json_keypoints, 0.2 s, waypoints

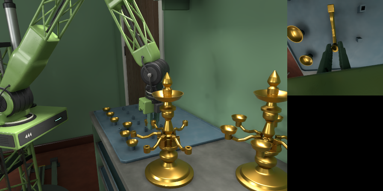R 727 38 805, -10 9 -99, 68 73 0, 17. Base. Camera 957 -773 1170, -30 92 -25, 95 30 -5
{"arm": {"points": [739.6, 26.5, 924.2, 714.7, 24.3, 805.4, 739.8, 51.0, 805.3]}, "base": [0.0, 0.0, 0.000]}

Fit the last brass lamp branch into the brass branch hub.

{"arm": {"points": [753.4, 30.4, 954.2, 732.3, 35.0, 835.4, 753.3, 51.6, 835.3]}}
